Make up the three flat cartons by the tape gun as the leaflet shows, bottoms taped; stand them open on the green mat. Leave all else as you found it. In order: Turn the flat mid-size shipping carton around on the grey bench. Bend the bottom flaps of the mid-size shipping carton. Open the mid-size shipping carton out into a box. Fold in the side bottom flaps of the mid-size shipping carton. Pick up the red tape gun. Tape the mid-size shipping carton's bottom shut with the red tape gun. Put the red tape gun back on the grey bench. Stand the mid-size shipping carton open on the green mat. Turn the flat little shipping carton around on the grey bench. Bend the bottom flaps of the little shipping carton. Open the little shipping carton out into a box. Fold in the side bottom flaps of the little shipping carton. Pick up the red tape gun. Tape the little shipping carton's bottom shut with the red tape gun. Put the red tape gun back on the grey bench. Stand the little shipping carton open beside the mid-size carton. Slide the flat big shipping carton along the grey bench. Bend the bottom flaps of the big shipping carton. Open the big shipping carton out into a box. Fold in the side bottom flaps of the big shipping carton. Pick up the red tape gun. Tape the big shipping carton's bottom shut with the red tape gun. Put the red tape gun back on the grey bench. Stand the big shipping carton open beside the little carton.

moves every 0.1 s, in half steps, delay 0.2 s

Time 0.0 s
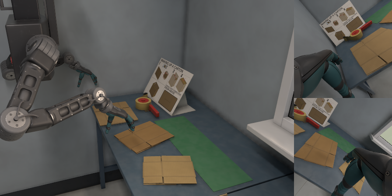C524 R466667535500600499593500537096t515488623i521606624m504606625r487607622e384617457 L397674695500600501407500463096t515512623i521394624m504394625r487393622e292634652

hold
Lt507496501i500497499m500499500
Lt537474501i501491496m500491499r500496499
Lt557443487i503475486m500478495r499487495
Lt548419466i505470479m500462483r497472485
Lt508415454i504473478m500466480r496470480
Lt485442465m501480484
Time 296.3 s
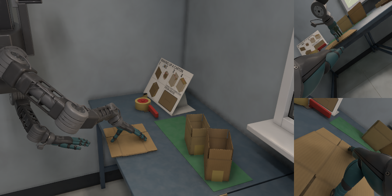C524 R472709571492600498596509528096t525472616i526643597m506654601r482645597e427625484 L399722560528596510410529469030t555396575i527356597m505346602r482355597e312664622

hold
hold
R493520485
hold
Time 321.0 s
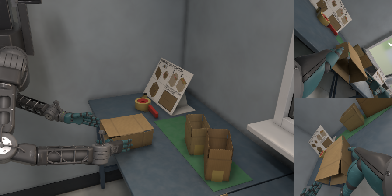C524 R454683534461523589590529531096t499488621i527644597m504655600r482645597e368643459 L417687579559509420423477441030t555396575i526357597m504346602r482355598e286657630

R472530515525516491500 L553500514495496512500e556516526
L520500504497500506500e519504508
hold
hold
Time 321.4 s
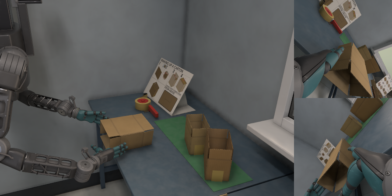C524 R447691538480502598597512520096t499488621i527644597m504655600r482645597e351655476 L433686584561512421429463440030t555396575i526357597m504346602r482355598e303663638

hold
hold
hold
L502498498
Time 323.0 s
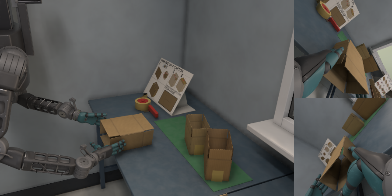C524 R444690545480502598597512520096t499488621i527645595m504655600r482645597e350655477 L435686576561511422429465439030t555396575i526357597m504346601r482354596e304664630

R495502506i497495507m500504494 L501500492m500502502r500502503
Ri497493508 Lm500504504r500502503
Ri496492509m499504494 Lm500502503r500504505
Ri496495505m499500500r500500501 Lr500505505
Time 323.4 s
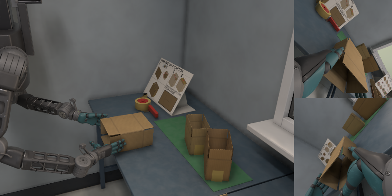C524 R444690546481502598598512519096t499488621i527645595m505658596r482645597e349655478 L436686575562512422429465439031t555396575i527356596m504344598r482352594e304664627

Ri496496504m500497504r500499502 Li500501502m500503504
Ri496497503m500496506r500499501 Lm500505506r500504505
R498496504500496502500i497496504m501496505r500500499 L502494496i500502502m500505506
R500474504497496512500m500497504r500501498 L506474499493504507500i501500500m500506507r500504505e520504536
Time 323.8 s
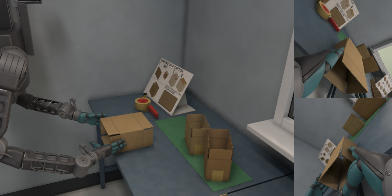C524 R444690546481502598598512519096t499488621i526644596m504658597r482645597e348656478 L436686575562512422429465438031t555396575i527355596m504344599r482354595e304664627

R506450503492496521500i499496504m501498502r500499500 L510450499490504515500i501501501e534506556
R512430505489496529500i501497504m501497504r501498502 L518434502488506521500i500502502
R514422505489498533500i503498503m502497504r501497504 L522428502487508525500i500502502r501503503
R515420508488500535500i503498502m502495505r501496505 L524426502487508527500i500501501m501505505e580502567
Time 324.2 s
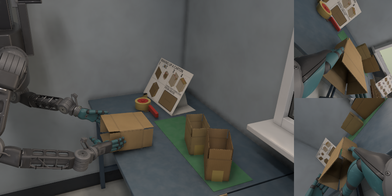C524 R445683546481504598596522518096t499488620i525643597m504656599r482646596e349652472 L437679576561514422433457440030t555396575i527356596m504346601r482356598e307664632

R519422510488500535500i503499501m502498503r500496505 L526426503487510529500e590496564
R523426512488500535500i502500499m501498502r499496505 L531432507485510527500i499500500r500501501e590492547
R527430511488500535500i500501498m500497503r498496505 L535436508485512527500e594486544
R529436511488502537500i498501498m498503496r497497504 L536444506485512527500r500501501e598478548
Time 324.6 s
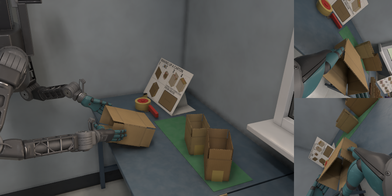C524 R450667547482509598588546512096t499488621i528643598m506656600r484644598e359637453 L442665578555519419442439446029t555396575i527357597m504347602r483357599e321665643

R533440513490502537500m498504494r497498502 L539446508485512527500m501505506r500501501e595474538
R537444514490502535500i499501500m498504494r498499500e590410485 L541452508485512527500e589468531
R537450512490502535500i499498504m500504494r499504495 L541454508485512527500e589462533
R539454510492504535500i499496505m501504494r501504495 L543458509485512527500e585454537
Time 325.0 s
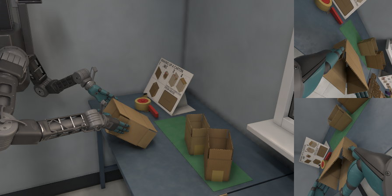C524 R456654549482513598574567505096t499488621i527644595m503657598r481644599e380614441 L450654580547521414453424456030t555396575i526357597m504346602r483355598e340661651

R539458510492504537500i499494507m502502497r503504495 L543464511485510527500e581450533
R541464510492504537500i500495505m501498502r504504494 L543468511485510527500e574448528
R543468512492504535500i500496504m500498503r502501499 L545472511487510527500r500499499e570446523
R543474512492502535500i501497503r499499501 L545476511487508527500e564444519
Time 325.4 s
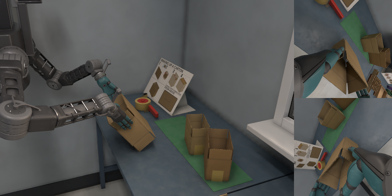C524 R465645551482515597554584497096t499488620i526644597m504659595r483649593e394604442 L458646583537521410467412466029t555396575i526357597m504347602r483357599e358652658

R543478512492502535500i501497503m500502498r498499501 L545482509487506527500e559446510
R541484512492502535500m500502497r499498503 L543486509487506527500r500499499e553456495
R541488510492502537500i500498502m500503495r500497504 L541492508489506527500m501504505
R541496510492502537500i499498502 L540498506489504529500
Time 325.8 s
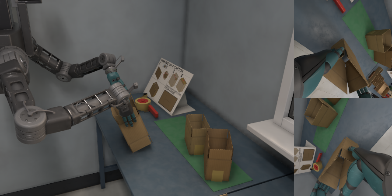C524 R474641553481517597531594489096t499488621i527643597m505658597r482648593e403613450 L468641585528520406485404475029t555396575i526357597m504347602r483356598e372640661

R539502510492502535500i498499502m500500501r499499501 L538504506489502529500m501503503
R535510512495502534500i498499502m500499502r499500499 L532512505491502527500m500505505
R531516511495500532500i498499502m500497503r499501499 L528518505492502523500m500504504
R525520509496500520500i498498503m500496505r500499501 L524520502495500514500m500504504
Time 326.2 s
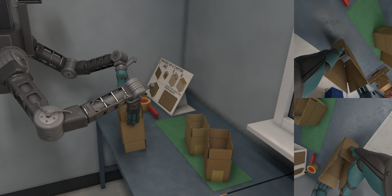C524 R482641554479518596505598483096t499488620i527644596m504658596r482647595e414618461 L476641587522518404505402482030t555396575i526357597m505346602r483355597e382632657

R519518506i499499501m500494507r501497503 L518520504
R513516495502500500500i501503495m500489512 L509518507500500498500m500505504
R507510489504500496500i503504495m500489512r502496504 L503514514499500494500
R502502476510500485500i502501498m499490510r501499502 L494506523498498482500m501504503
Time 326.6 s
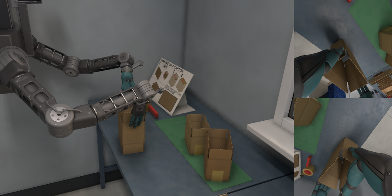C524 R487645555476518595494598480096t499488621i525644597m505655599r482646596e421620470 L480645588520518404514402485029t555396575i526357597m504348603r483355597e387628653

R499496470514500477500i500497503m499494506r500501500 L483502526499498472500m501501502
R494498477512502483500i499497504m500502499 L484502518498500480500m501499500
Rm500507493 Lm500496497
R504498498m500506493 Lm500497497
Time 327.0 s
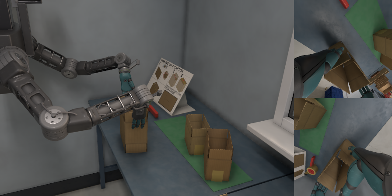C524 R488645550478515596505599486096t499488621i527644595m504645610r483645598e417620466 L478646593522515404501401485027t555396575i526357597m505351606r483355597e382632657

Rm500504495
R496496500500498498500 L496496500500500498500m499499499
R484472494507498489500 L484472502499500486500
R475448487514500477500 L473446507497502472500e468512541
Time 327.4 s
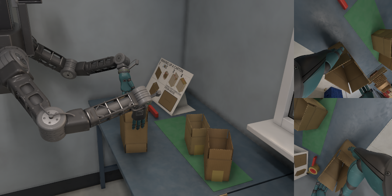C524 R488645550479514597507599488096t499488621i527644597m504653602r483645598e415621464 L478645593522514403500401486029t555396575i526357597m505347603r483355597e381634658

R469438485517500472500 L465438504495502467500e463512544
R471442493517498474500 L468442499495502469500
R479454510512498483500 L484454482496502479500
R485472527507498495500 L499472470497502492500
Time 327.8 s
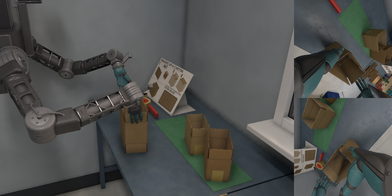C524 R483634548480508598523597497096t499488621i527644597m504653602r483645598e409617456 L472635594524508403481403487029t555396575i526357597m504347602r483355597e375636664

R490492535510498501500 L506494462492502495500e509498489
R492510537514496503500m501499502 L508510465486504497500e503504490
R491526533514496503500m501496505 L505524468486504499500m501501502e501504494
R491532529m500492509 L505530470492502499500r500501501e502500498
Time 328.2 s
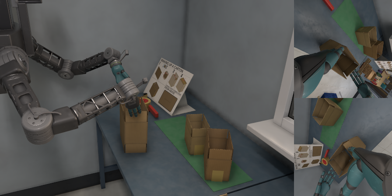C524 R480629553479502598528596504096t499488621i527644597m504656598r483645598e407617455 L472630588523502403473404491030t555396575i526357597m504345600r482355597e374637664

R491532527496502500500m498495506 L505534472504498500500m501502502e506496497
R491532529486504499500m496494506 L505534472514496503500e513492491
R493530527480506496500m495498501 L505532472519494506500
R493530525478506496500m494502497 L505530474521494506500m498500500
